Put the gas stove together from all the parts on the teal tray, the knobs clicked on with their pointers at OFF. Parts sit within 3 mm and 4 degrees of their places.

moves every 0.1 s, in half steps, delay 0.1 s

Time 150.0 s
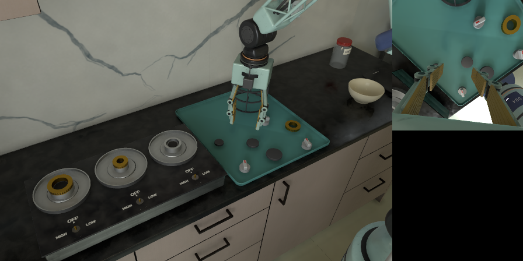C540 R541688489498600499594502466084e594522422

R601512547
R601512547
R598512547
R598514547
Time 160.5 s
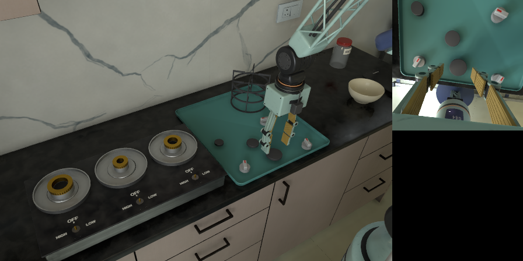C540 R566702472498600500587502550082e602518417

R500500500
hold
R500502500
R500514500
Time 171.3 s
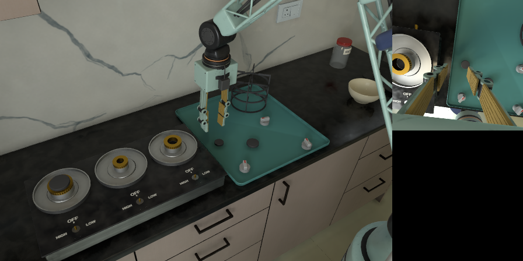C540 R512691486499600499587502550057e576529425

R524570518
R511550506
R500524500
hold
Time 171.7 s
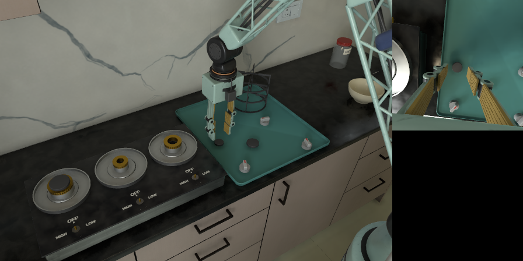C540 R516702488499600499587501550057e574532430

hold
R499500502
hold
hold
R498514499
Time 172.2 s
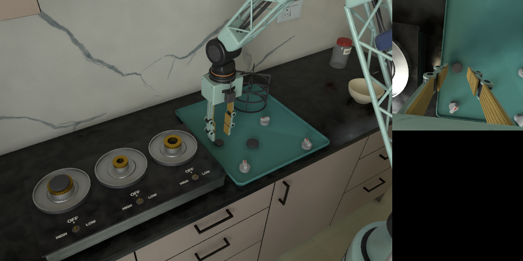C540 R515702489500600500587500550057e573533430

R500526497
R501534498
R501530498
R499524502
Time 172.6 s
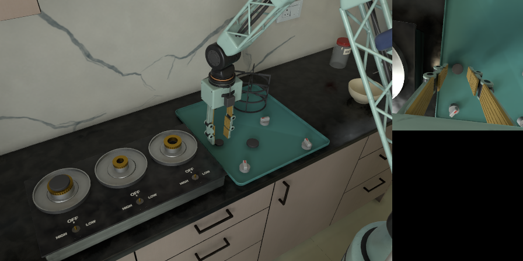C540 R516707488500600500587500550057e571535432

R500516500
R500506500
hold
hold
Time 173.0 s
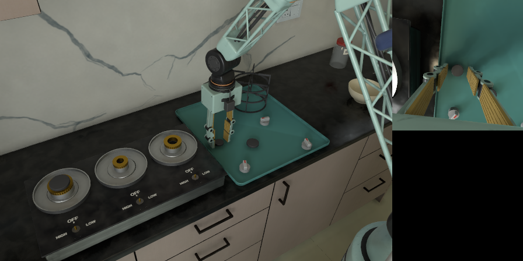C540 R515711488500600500587500550057e569536434

R500500500500500500471
R500500500
hold
hold
hold
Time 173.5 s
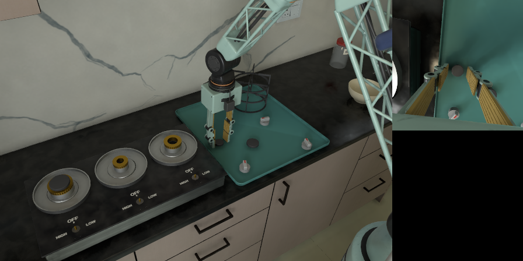C540 R515711488500600500587500550048e569536434

hold
hold
R500500500500500500492
hold
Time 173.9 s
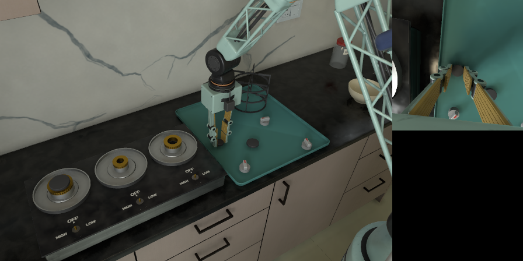C540 R515711488500600500587500550034e569536434

hold
R500482500
R498462499
R495434496
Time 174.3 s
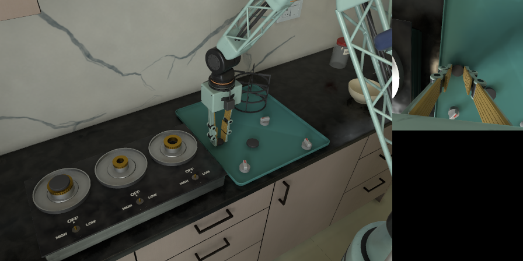C540 R515707488500600500587500550034e571534432

R489418494
R476406485
R459412477
R443426466
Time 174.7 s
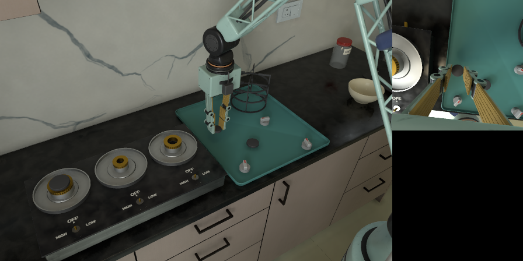C540 R511690486500600501587500550034e576529425

R429440457
R419460451
R413476449
R408488448
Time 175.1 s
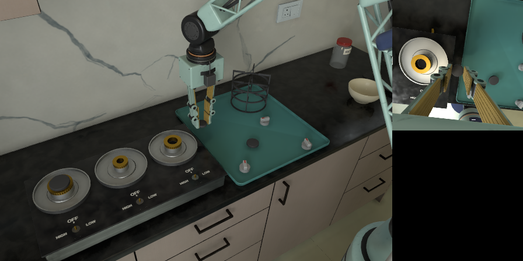C540 R496678477501600501587499550034e573527416

R408492445
R408492445
R408492448
R408492448
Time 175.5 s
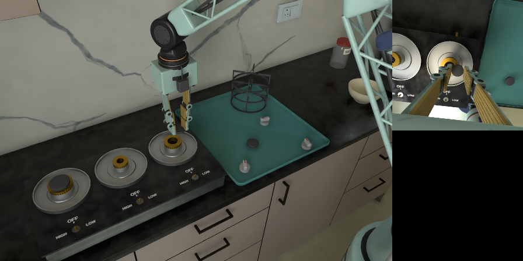C540 R476676465502600501587498550034e563530412

R408492445
R408494445
R410494446
R410494446
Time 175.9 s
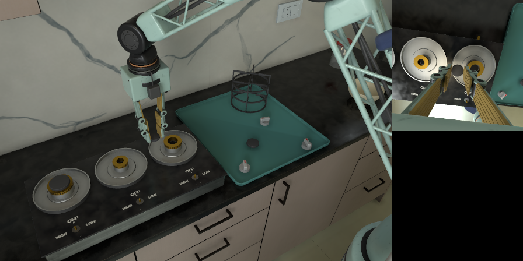C540 R454674452502600501587498550034e549537407

R410496446
R413508449
R423520455
R446528471
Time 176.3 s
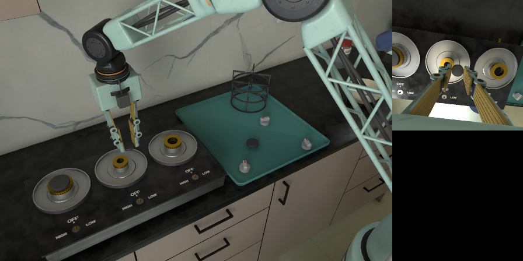C540 R438674442502600501587498550034e540542404

R472530484
R491522495
R498508499
hold
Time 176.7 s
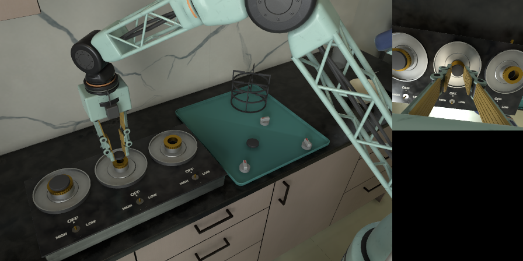C540 R432679439500600500587500550034e534547403

hold
R500510500
R500516500
R500520500
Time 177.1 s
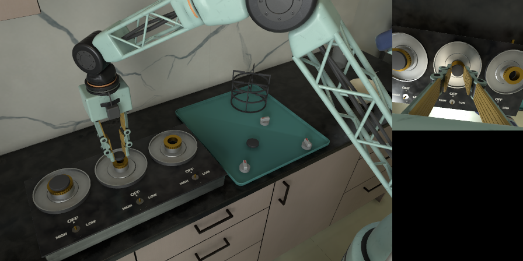C540 R432680439500600500587500550034e534547403

R500516500
R500514500
R500512500
R500508500
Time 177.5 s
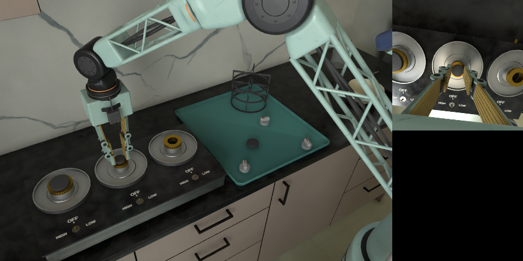C540 R432684439500600500587500550034e532548404

hold
hold
R500502500500500500517
hold
hold
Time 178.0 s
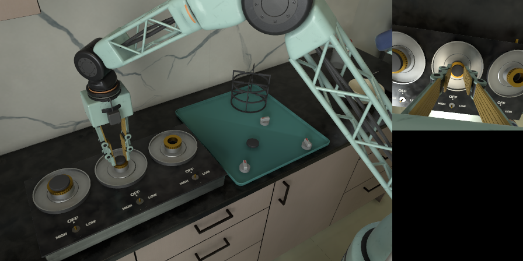C540 R432684439500600500587500550035e532548404

R500498500
R500498500
hold
hold
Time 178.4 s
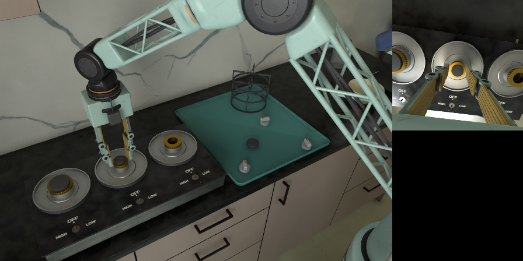C540 R432684439500600500587500550051e532548404

R502482501
R509462505
R540456515
R570466529500500500519
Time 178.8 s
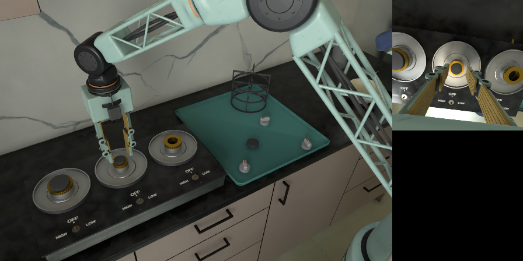C540 R434679439500600500587500550051e534546403

R592480540
R601494542
R602506543
R602508543
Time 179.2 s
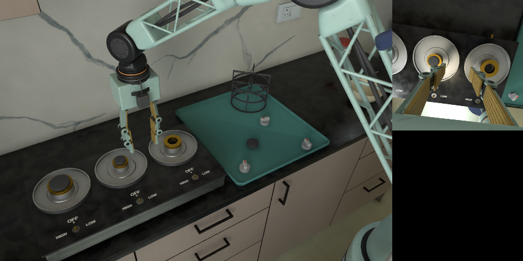C540 R454676448499600500587501550070e548537405

R602510543
R604508544
R604508544
R602510543
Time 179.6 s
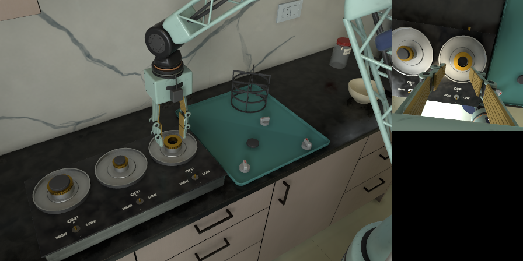C540 R476678457498600500587502550070e562530408

R602510543
R602510543
R603510541
R602510543
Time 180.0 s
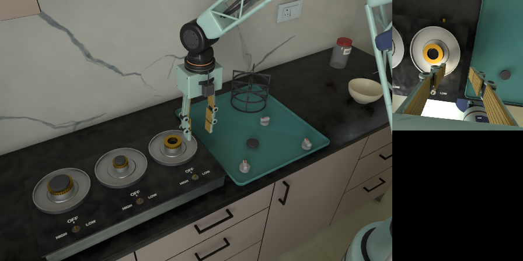C540 R498680466498600500587502550070e574525410

R604510544
R602510543
R602514543
R601520544
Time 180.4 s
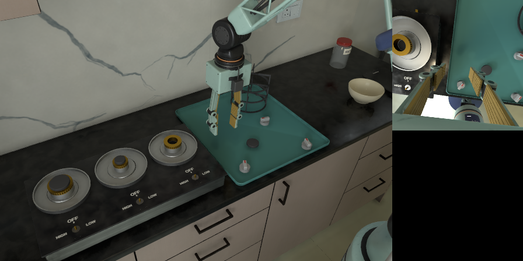C540 R520682475498600499587502550070e585522413

R598530542
R593540538
R579558534
R561570527
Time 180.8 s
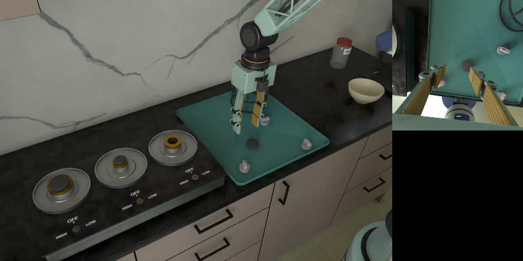C540 R541690484498600499587502550070e593521418

R536566516
R518548507
R503526503
hold
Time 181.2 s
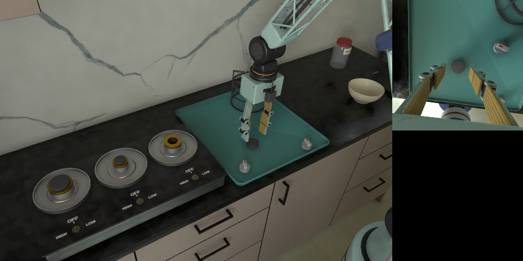C540 R548702487499600499587501550070e592525427

hold
hold
R499514502
R499528502
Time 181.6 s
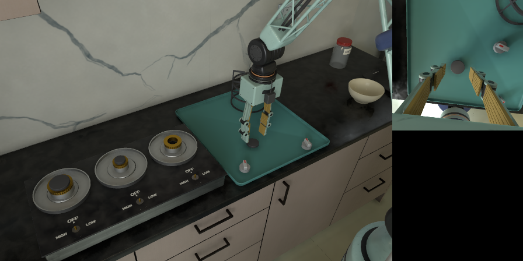C540 R548702487500600500587500550070e591525427

R499534502
R500530500
R502524501
R502516501
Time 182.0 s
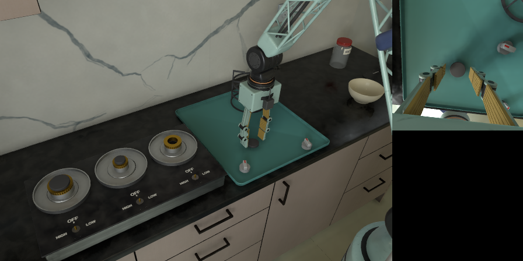C540 R548710487500600500587500550070e588528432

R500506500
hold
hold
R500498500500500500470
hold
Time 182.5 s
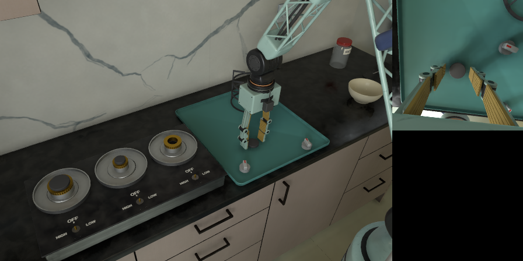C540 R548711487500600500587500550070e587529433

R500500500
hold
hold
hold
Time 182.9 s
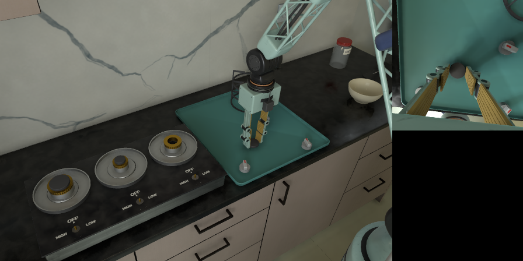C540 R548711487500600500587500550047e587529433

hold
R500500500500500500492
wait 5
R497482500
R493460499
R469442490
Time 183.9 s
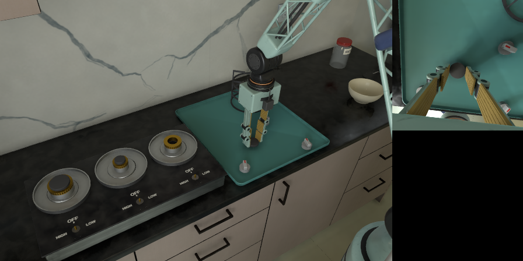C540 R548708487500600500587500550046e587528432

R441436480
R419442472
R409450469
R402460468
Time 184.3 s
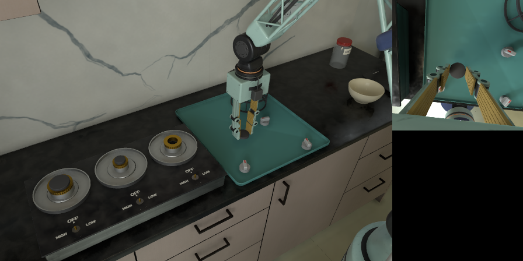C540 R534695483501600501587498550046e587524423

R400460467
R400464467
R400464467
R400464467
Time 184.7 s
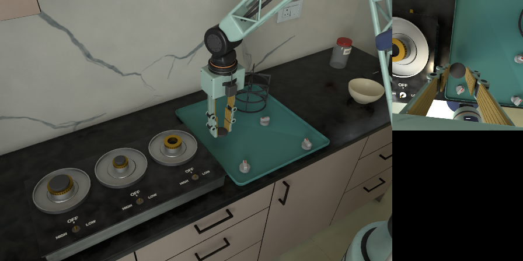C540 R513686476502600501587498550046e580525417

R400464467
R397466467
R397468467
R402476468
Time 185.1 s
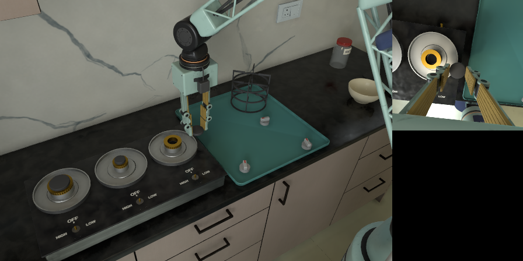C540 R491678469502600501587498550046e571527413

R408488470
R434508479
R462524489
R484520497
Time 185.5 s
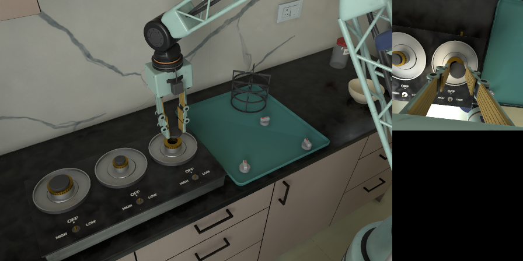C540 R474677463502600501587498550046e561531411

hold
R503502500
hold
hold
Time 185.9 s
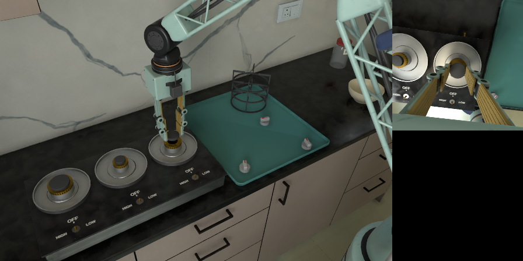C540 R473679463500600500587500550046e560532412

hold
R499508502
R499516502
R500518500
R500514500
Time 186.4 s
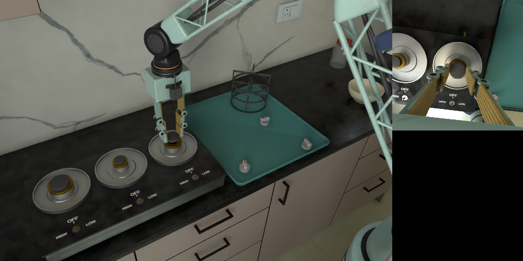C540 R473682463500600500587500550046e558533412

R500512500
R500514500
hold
hold
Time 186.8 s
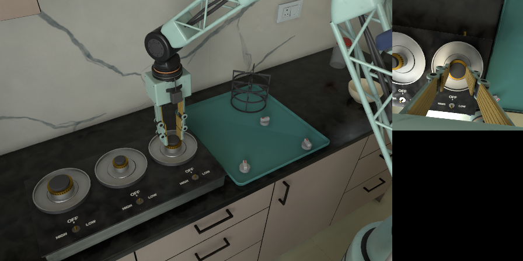C540 R473684463500600500587500550046e557534413

R500502500500500500516
hold
hold
R500500500
hold
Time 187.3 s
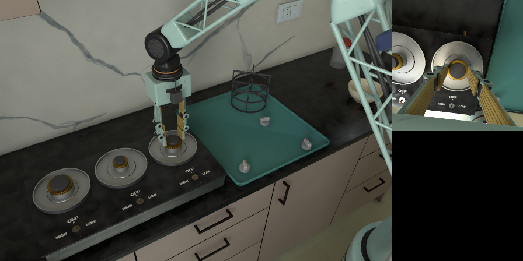C540 R473684463500600500587500550063e557534413

hold
hold
hold
R502482501
R505462507
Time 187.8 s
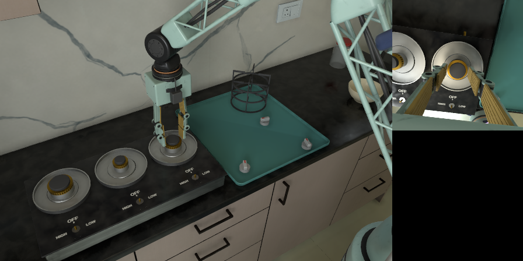C540 R473684463500600500587500550062e557534413

R524450528502502501500
R545456550504506501540
R559466564510516503540
R564478571519524505540
